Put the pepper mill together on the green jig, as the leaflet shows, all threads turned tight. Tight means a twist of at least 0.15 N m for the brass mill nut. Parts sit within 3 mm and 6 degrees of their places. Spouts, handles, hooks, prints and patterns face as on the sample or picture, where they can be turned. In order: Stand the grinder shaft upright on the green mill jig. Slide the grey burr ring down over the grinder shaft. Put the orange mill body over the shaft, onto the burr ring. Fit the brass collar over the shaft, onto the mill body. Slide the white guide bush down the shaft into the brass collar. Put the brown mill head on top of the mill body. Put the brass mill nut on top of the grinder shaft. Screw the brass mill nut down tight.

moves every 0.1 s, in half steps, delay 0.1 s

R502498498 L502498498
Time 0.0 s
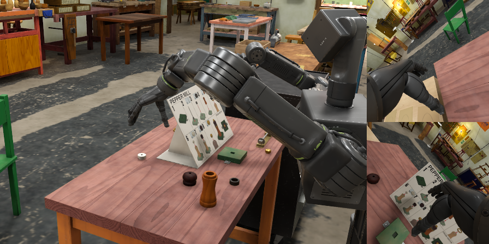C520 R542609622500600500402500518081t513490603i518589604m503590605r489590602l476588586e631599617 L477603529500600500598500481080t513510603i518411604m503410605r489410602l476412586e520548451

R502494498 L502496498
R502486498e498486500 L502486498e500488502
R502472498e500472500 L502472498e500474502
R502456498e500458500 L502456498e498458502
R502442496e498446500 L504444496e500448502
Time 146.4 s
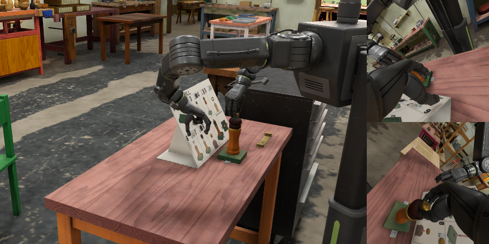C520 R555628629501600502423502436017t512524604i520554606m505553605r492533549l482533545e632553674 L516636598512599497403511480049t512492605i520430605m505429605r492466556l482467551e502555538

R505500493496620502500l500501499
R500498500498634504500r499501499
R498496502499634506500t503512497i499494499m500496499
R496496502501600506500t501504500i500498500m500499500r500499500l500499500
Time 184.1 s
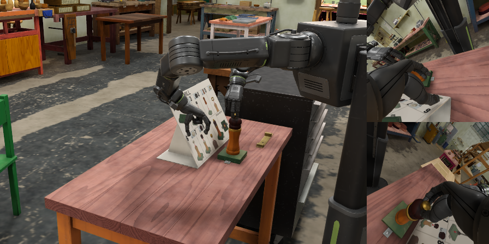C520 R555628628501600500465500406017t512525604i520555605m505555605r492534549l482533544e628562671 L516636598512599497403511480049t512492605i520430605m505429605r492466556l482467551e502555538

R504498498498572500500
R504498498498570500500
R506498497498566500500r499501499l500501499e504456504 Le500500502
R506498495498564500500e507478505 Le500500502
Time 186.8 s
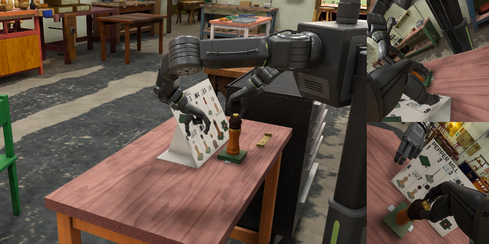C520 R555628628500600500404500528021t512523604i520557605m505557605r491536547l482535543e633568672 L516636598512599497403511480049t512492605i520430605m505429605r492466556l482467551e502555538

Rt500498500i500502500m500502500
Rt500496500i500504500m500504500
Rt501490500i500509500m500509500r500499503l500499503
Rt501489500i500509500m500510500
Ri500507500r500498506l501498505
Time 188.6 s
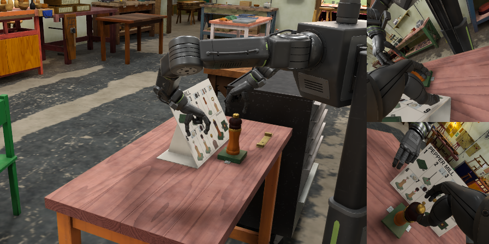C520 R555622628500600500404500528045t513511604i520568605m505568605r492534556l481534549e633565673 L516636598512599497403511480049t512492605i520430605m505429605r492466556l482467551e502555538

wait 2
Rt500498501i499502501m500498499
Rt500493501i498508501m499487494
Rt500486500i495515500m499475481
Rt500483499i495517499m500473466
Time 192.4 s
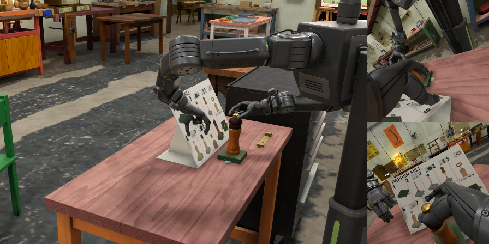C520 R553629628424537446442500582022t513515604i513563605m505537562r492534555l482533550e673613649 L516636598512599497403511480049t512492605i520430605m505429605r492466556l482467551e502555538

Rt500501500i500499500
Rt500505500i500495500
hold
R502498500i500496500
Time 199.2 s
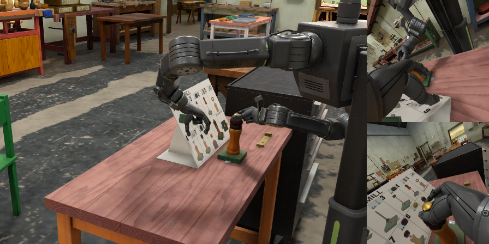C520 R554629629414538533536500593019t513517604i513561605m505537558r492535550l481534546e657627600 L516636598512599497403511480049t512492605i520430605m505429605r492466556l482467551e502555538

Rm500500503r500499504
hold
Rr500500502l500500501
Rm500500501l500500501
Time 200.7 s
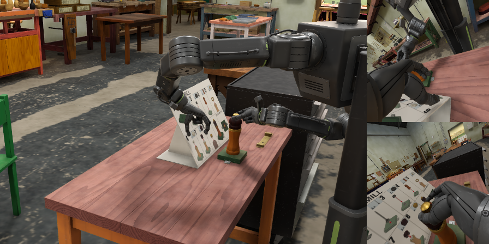C520 R554630629414538533536500593019t513517604i513562605m505536562r492534555l482533550e657627600 L516636598512599497403511480049t512492605i520430605m505429605r492466556l482467551e502555538

R504498500500480500500
R502498502500472502500
R502500504500462502500
R502500504500456500500
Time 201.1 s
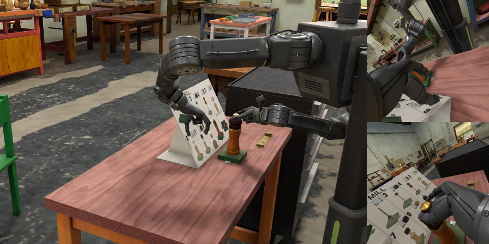C520 R554630629411538526528500596019t513517604i513562605m505536562r492534555l482533550e660627603 L516636598512599497403511480049t512492605i520430605m505429605r492466556l482467551e502555538

R502498504500452500500e544496576
R502498504500452500500
R502498504500450500500
R502498504500450500500
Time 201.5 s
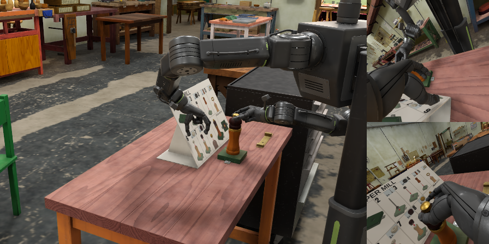C520 R554630629407538503503500600019t513517604i513562605m505536562r492534555l482533550e667627613 L516636598512599497403511480049t512492605i520430605m505429605r492466556l482467551e502555538

R502498504500450500500e529474599
R500498502498450502500
R500498504498450500500
R500498504498450500500
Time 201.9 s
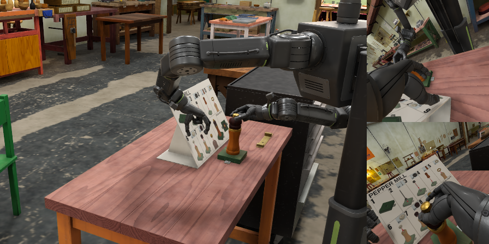C520 R554630629411537474472500596019t513517604i513562605m505536562r492534555l482533550e673622632 L516636598512599497403511480049t512492605i520430605m505429605r492466556l482467551e502555538

R500498504500454500500
R500498504500458500500
R502498504500468500500
R502498504500476500500
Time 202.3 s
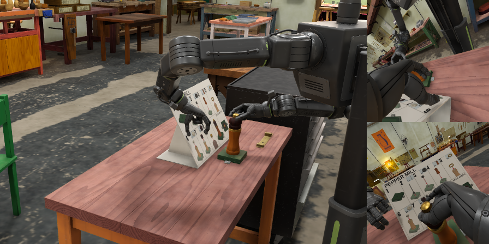C520 R553630628419537455452500588019t513517604i513562605m505536562r492534555l482533550e674617643 L516636598512599497403511480049t512492605i520430605m505429605r492466556l482467551e502555538

hold
hold
hold
Rt500502500i500497500
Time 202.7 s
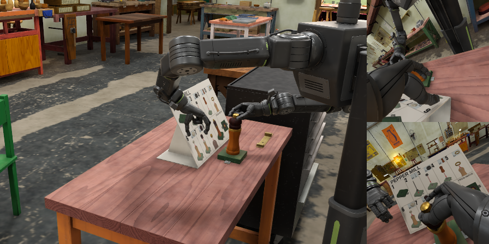C520 R553630629424537447443500582019t513517604i513562605m505536562r492534555l482533550e673613649 L516636598512599497403511480049t512492605i520430605m505429605r492466556l482467551e502555538

Rt500504500i500495500
Ri500495500
Rt500503501i500495500
Rt500503500i500495500
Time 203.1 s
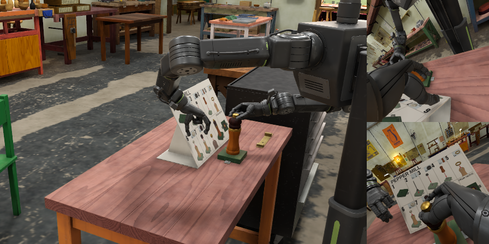C520 R553630629424537447443500582014t513520604i513558605m505536562r492534555l482533550e673613649 L516636598512599497403511480049t512492605i520430605m505429605r492466556l482467551e502555538

Rt500504500i500495500
Rt499505500i500494500
Rt499500500i500494500
Rt501513496i503485495m500500499r500500499l500500499
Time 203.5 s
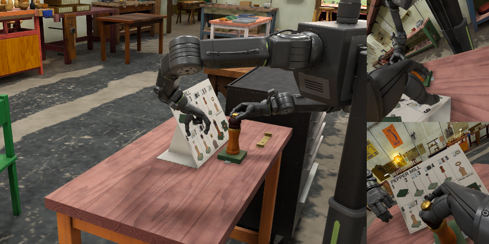C520 R553630629424537447443500582010t513523605i513553606m505536562r492534555l482533550e673613649 L516636598512599497403511480049t512492605i520430605m505429605r492466556l482467551e502555538

Rt503527489i505474487m500500497r500500497l500500498
Rt505538480i507468479l501500498
Rm500500497l501501498
Rt504534482i506472482m500500498r500500498l501501498
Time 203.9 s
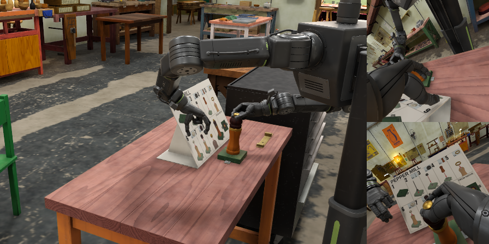C520 R553630629424537447443501582001t514528603i514545603m505537559r492534553l482533548e673613649 L516636598512599497403511480049t512492605i520430605m505429605r492466556l482467551e502555538

Rt503534480i506472481m500500498r500500498
Rt503535479i506472481m500500498r500500498l500500498
Rt504536479m500500498r500501498l500500498
Rt504535479i506473482m500500498r500501498
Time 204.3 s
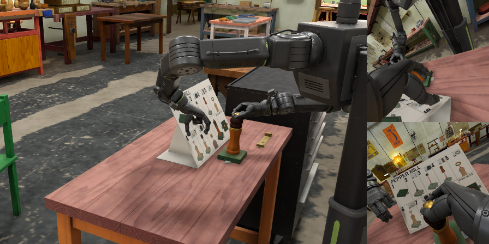C520 R553630629424538447443500582000t515529603i515543602m505538555r492535550l483534546e673613649 L516636598512599497403511480049t512492605i520430605m505429605r492466556l482467551e502555538

hold
Ri506475483r500500499l500501498
Rt504533480r500500499
hold
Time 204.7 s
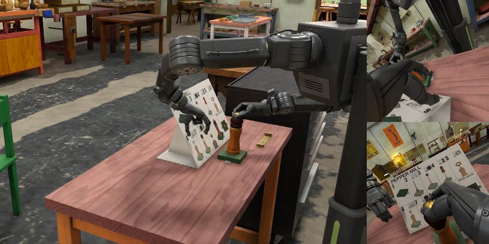C520 R553630629424538447442500582000t515530602i515541602m505539553r492537548l482534544e673613649 L516636598512599497403511480049t512492605i520430605m505429605r492466556l482467551e502555538

hold
R504498498498514502500e501518474
R506498495498530502500
R505498493498544500500
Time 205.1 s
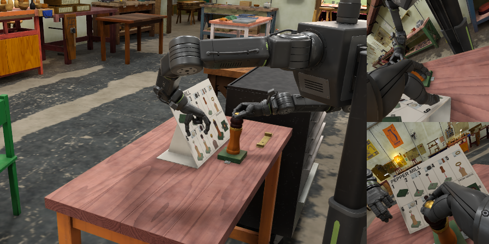C520 R553630629424538448443500582000t515530602i515541602m505539552r492537548l482535543e673613649 L516636598512599497403511480049t512492605i520430605m505429605r492466556l482467551e502555538

R507500493498550500500i506477484
R508500495498552500500e490550390
R508500495498552502500e484542391
R506500495496554502500e478536392
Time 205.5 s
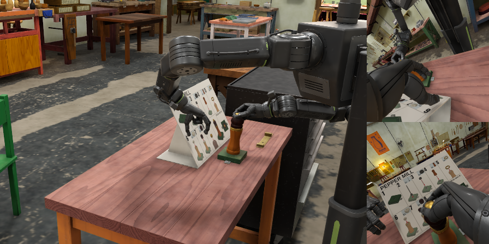C520 R554630629414538467464499593000t515530602i515540601m505539552r491538548l482535543e673621635 L516636598512599497403511480049t512492605i520430605m505429605r492466556l482467551e502555538

R506500495496552502500
R506500495496538502500i505478485r500499499
hold
hold
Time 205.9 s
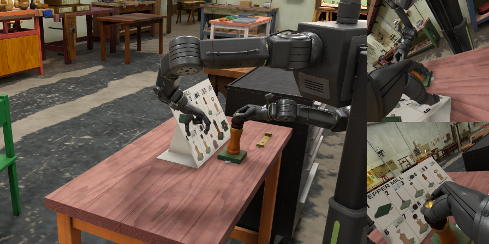C520 R554630629408538490490500599000t515530602i515540601m505539552r492537548l482535543e670626619 L516636598512599497403511480049t512492605i520430605m505429605r492466556l482467551e502555538

hold
hold
hold
R504500498500518500500
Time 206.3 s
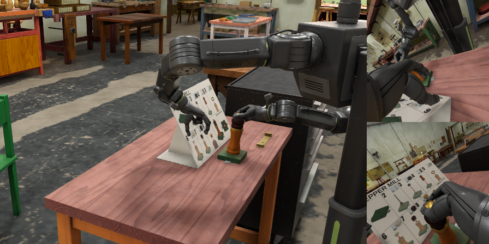C520 R554630629408538494493500600000t515530602i515540601m505539552r491537548l482535543e670626617 L516636598512599497403511480049t512492605i520430605m505429605r492466556l482467551e502555538

R504500496500534500500
R503500494500546502500
R503500492498552502500
R503500492498552502500t504534479i505479486e445498421
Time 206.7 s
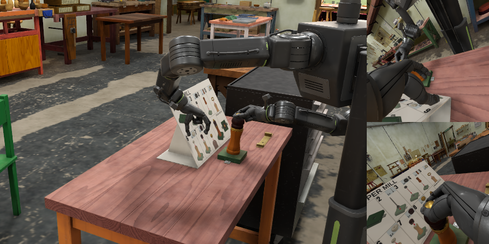C520 R554630629408538506506499600000t515530602i515540601m505539552r491538548l482535543e667627610 L516636598512599497403511480049t512492605i520430605m505429605r492466556l482467551e502555538

R503500492498552502500e442496444
R503500494498538504500
hold
hold
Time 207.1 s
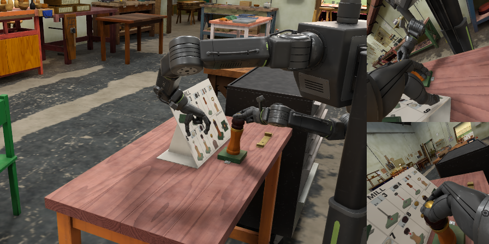C520 R554630629413538530532499595000t516530602i515540601m505539552r491538548l482535543e659627600 L516636598512599497403511480049t512492605i520430605m505429605r492466556l482467551e502555538

hold
hold
hold
Rt501519492i502489494m500499501
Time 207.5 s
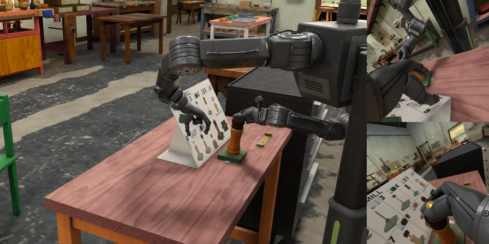C520 R555630629413537533536500593000t516530602i515540601m505539551r491537548l482535543e658627599 L516636598512599497403511480049t512492605i520430605m505429605r492466556l482467551e502555538

Rt500499500i500499500m500500501
R502498500i500501500
Rt500499500i499501500
Rt500500499i500501499
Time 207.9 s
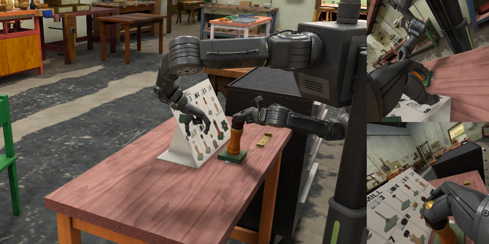C520 R554630629413537533536500593001t515527602i515543602m505539552r491537548l482535543e657627599 L516636598512599497403511480049t512492605i520430605m505429605r492466556l482467551e502555538

Rt500499500i500503500
Rt499491501i499514502m500499504r500498502l500500502
Rt498488502i498519503m500498507r500499503l500499503
Ri498516503m500498508r500498505l500498505
Rt498496501i499507501m500499503r500500503l500499503
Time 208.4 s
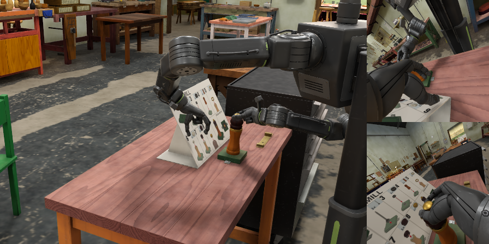C520 R554630629413537533536500593013t514520603i514555604m505538555r492536549l482534544e657627599 L516636598512599497403511480049t512492605i520430605m505429605r492466556l482467551e502555538

Rm500499504
Rt499501500r500500502l500500501
Rl500500501
Rl500500501
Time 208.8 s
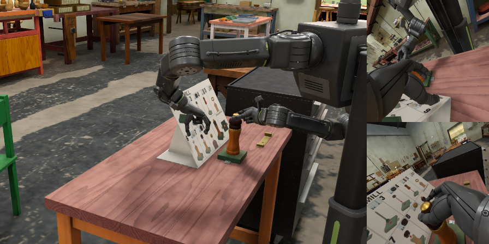C520 R554630629413537533536500593020t513516604i513562605m505536561r492535553l482533547e657627599 L516636598512599497403511480049t512492605i520430605m505429605r492466556l482467551e502555538

Rl501500501
Rr500499501l501500501
hold
Rl500500501
hold
R504500500500496500500r500500501
R504500500500490500500
R502500502500480500500
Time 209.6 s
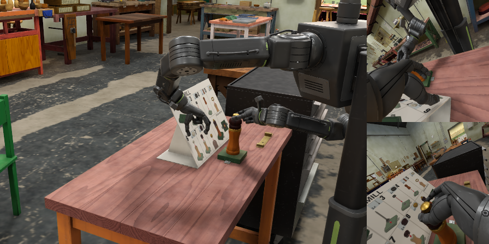C520 R554630629413537533535500594020t513516604i513562605m505536562r492534555l482533550e657627599 L516636598512599497403511480049t512492605i520430605m505429605r492466556l482467551e502555538

R502498502500472500500
R502500504500462500500
R502500504500456500500
R502498504500452500500e545496578
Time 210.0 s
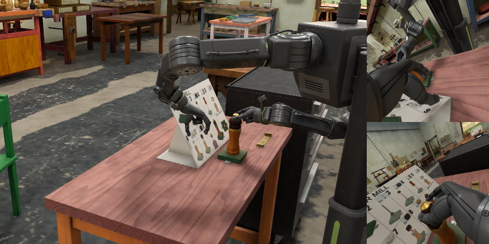C520 R554630629409537518520500598020t513516604i513562605m505536562r492534556l482533550e662627604 L516636598512599497403511480049t512492605i520430605m505429605r492466556l482467551e502555538

R502498504500450500500
R502498504500450500500
R502498504502450500500
R500498504502450500500
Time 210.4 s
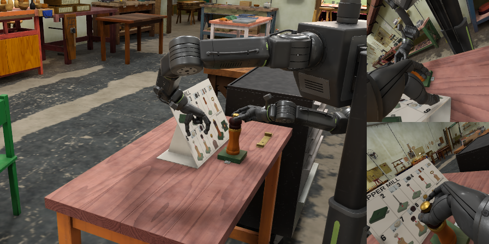C520 R554630629408538493493500600020t513516604i513562605m505536562r492534556l482533550e669627616 L516636598512599497403511480049t512492605i520430605m505429605r492466556l482467551e502555538

R500498504500450500500e523468604
R500498504500450500500
R500498504500450500500
R500498504500454500500
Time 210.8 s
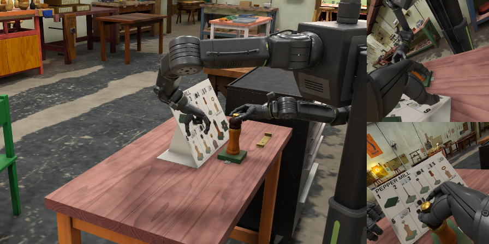C520 R553630628413538468466500594020t513516604i513562605m505536562r492534556l482533550e673622632 L516636598512599497403511480049t512492605i520430605m505429605r492466556l482467551e502555538

R500498504500458500500
R502500504500466500500
R502498504500476500500
R502500502500486500500
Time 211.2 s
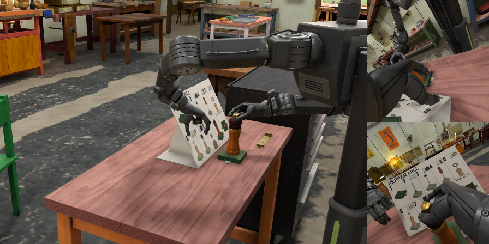C520 R553630628422538450446500584020t513516604i513562605m505536562r492534556l482533550e674615645 L516636598512599497403511480049t512492605i520430605m505429605r492466556l482467551e502555538

hold
hold
R504498500t500502500i500498500
Rt500504500i500496500
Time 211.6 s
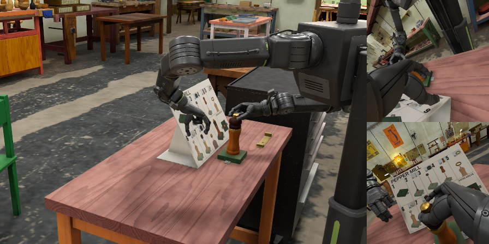C520 R553630629424538447442500582019t513517604i513562605m505536562r492534556l482533550e673613649 L516636598512599497403511480049t512492605i520430605m505429605r492466556l482467551e502555538

hold
R502498500t500504500i500496500
Rt500503500i500496500
Rt500503500i500496500
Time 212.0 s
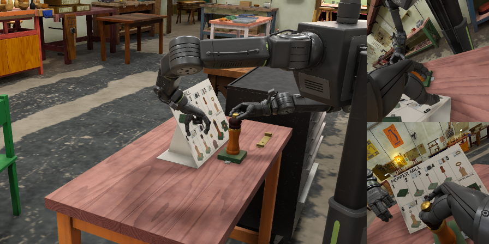C520 R553630629424538447442500582013t513521604i513557605m505536562r492534556l482533550e673613649 L516636598512599497403511480049t512492605i520430605m505429605r492466556l482467551e502555538

Rt500503500i500496500
Rt500504500i500496500
Ri500496500
Rt500505499i500494499
Rt501516495i502484494m500500498r500500497l500500498
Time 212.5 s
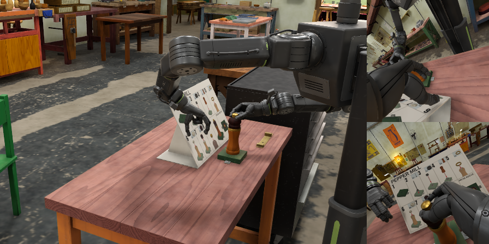C520 R553630629424538447442500582009t513523605i513554606m505536562r492534556l482533550e673613649 L516636598512599497403511480049t512492605i520430605m505429605r492466556l482467551e502555538

Rt502524490i504477489m500500497
Rt502524490i504478489l501500498
Rt503523491i504478490m500500497r500500498l501501498
Rt503525489i503478489m500500498r500500498
